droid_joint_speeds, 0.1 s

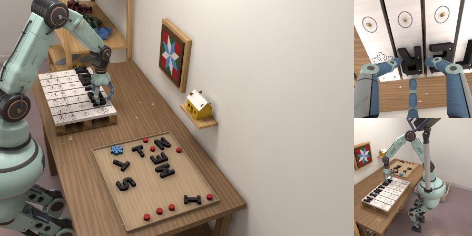R joints -25 20 112 -4 40 -24, 381 195 106, -2 2 -100, 61 79 0, 57, tips 0 -37 146, 32 19 146, -32 18 146. Torso joints 246. Base. Camera -41 -1250 1077, 42 70 -58, 88 -46 9

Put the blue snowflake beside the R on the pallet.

[0.19, -0.29, 0.08, 0.06, 0.18, 0.19, 0.59, 0.000, 0.000, 0.000, -0.001, -0.011, 0.001, 0.000, 0.000, 0.000, 0.000, 0.000, 0.000, 0.00]
